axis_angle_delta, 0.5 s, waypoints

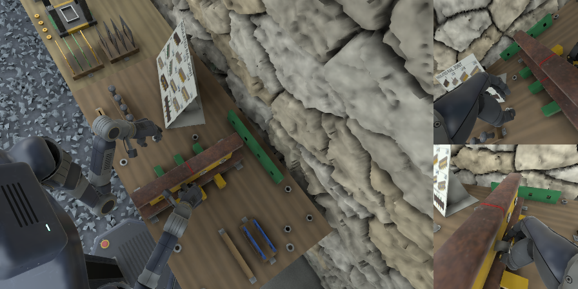R 412 55 89, -1 57 -82, 100 1 0, 10, tips 15 29 124, 16 63 125, 6 45 63, -10 42 56, -22 42 51. L 381 252 223, 0 0 -100, -100 0 0, 32, tips 15 -23 124, 23 -70 125, 7 -71 125, -10 -40 66, -21 -39 59. Base. Camera 273 -241 1286, 27 30 -91, 83 -56 7

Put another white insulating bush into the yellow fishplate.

right position: 0.0 1.0 -0.3; rotation: 1.00 0.03 -0.01 2.2; gripper: 0.0; thumb: 0.4 1.9 -0.6; index: 0.2 -1.8 -0.6; middle: 0.0 0.0 0.0; ring: 0.0 0.0 0.0; little: 0.1 0.0 0.0
left position: 0.1 0.0 0.0; gripper: 3.3; thumb: -0.1 0.1 0.0; index: 0.0 0.0 0.0; middle: 0.1 0.0 0.0; little: -0.1 0.0 0.0
base: 0.0 0.0 0.0
